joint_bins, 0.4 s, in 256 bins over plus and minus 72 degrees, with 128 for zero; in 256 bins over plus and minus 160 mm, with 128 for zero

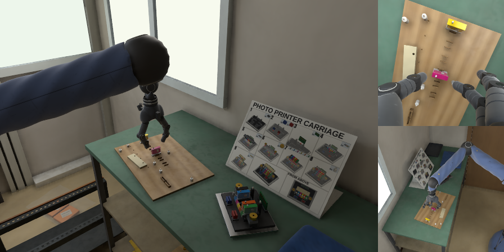R joints 43 112 -60 99 -72 12 154, 354 -914 83, 0 -2 -100, 33 -95 2, 84, tips 0 -43 177, 15 90 178, -15 38 177. Torso joints 627. Base. Camera -692 -567 736, 79 -39 -47, -45 -89 -1

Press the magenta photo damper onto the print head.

128 127 124 128 132 127 129 140 128 128 128 128 128 128 128 128 128 128 128 128 128
